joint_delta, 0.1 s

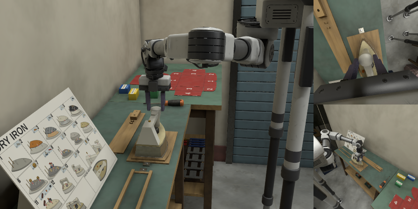R joints -69 103 94 133 82 78 28, 591 18 937, 0 0 -100, -100 1 0, 42. Torso joints 668. Base. Camera 361 1179 1399, 18 -92 -36, -98 -18 -3

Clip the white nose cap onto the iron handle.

R500500500500500501500512 B500500500
